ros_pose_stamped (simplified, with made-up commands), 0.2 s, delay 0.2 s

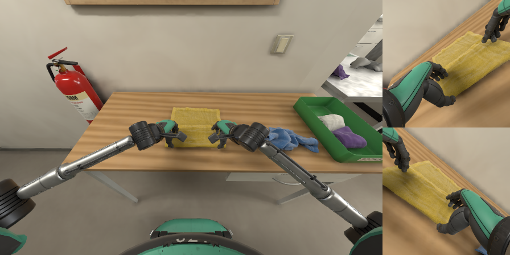R 456 -114 865, 12 12 -98, 98 14 14, 68, tips 15 9 124, 21 102 125, 4 82 125, -13 82 121, -27 84 109. L 459 76 865, 11 -13 -98, -98 13 -13, 58, tips 15 -11 124, 21 -83 125, 4 -84 125, -12 -84 122, -28 -84 109. Base. Head 0 43. Camera 126 0 1316, 66 0 -75, 0 -100 0
right_pose: {position: {x: 0.4557, y: -0.1141, z: 0.8654}, orientation: {x: 0.651, y: 0.754, z: 0.087, w: 0.006}}
right_gripper: {position: 0.0675}
right_thumb: {thumb_x: 0.0149, thumb_y: 0.0094, thumb_z: 0.1245}
right_index: {index_x: 0.0210, index_y: 0.1020, index_z: 0.1254}
right_middle: {middle_x: 0.0039, middle_y: 0.0819, middle_z: 0.1255}
right_ring: {ring_x: -0.0126, ring_y: 0.0823, ring_z: 0.1214}
right_little: {little_x: -0.0275, little_y: 0.0837, little_z: 0.1091}
left_pose: {position: {x: 0.4586, y: 0.0760, z: 0.8645}, orientation: {x: 0.652, y: -0.753, z: 0.087, w: 0.002}}
left_gripper: {position: 0.0576}
left_thumb: {thumb_x: 0.0148, thumb_y: -0.0106, thumb_z: 0.1244}
left_index: {index_x: 0.0210, index_y: -0.0825, index_z: 0.1253}
left_middle: {middle_x: 0.0039, middle_y: -0.0839, middle_z: 0.1252}
left_ring: {ring_x: -0.0123, ring_y: -0.0836, ring_z: 0.1219}
left_little: {little_x: -0.0279, little_y: -0.0839, little_z: 0.1088}
base: {forward: 0.0000, left: 0.0000, turn_left: 0.000}
head: {pan: -0.001, tilt: 0.751}

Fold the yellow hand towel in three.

right_pose: {position: {x: 0.4433, y: -0.1186, z: 0.8638}, orientation: {x: 0.647, y: 0.757, z: 0.092, w: 0.017}}
right_gripper: {position: 0.0580}
right_thumb: {thumb_x: 0.0149, thumb_y: 0.0159, thumb_z: 0.1245}
right_index: {index_x: 0.0209, index_y: 0.1037, index_z: 0.1256}
right_middle: {middle_x: 0.0040, middle_y: 0.0741, middle_z: 0.1255}
right_ring: {ring_x: -0.0126, ring_y: 0.0746, ring_z: 0.1214}
right_little: {little_x: -0.0274, little_y: 0.0773, little_z: 0.1093}
left_pose: {position: {x: 0.4453, y: 0.0817, z: 0.8632}, orientation: {x: 0.649, y: -0.755, z: 0.089, w: -0.006}}
left_gripper: {position: 0.0423}
left_thumb: {thumb_x: 0.0153, thumb_y: -0.0195, thumb_z: 0.1240}
left_index: {index_x: 0.0210, index_y: -0.0744, index_z: 0.1253}
left_middle: {middle_x: 0.0039, middle_y: -0.0767, middle_z: 0.1253}
left_ring: {ring_x: -0.0122, ring_y: -0.0755, ring_z: 0.1219}
left_little: {little_x: -0.0279, little_y: -0.0769, little_z: 0.1089}
base: {forward: 0.0000, left: 0.0001, turn_left: 0.000}
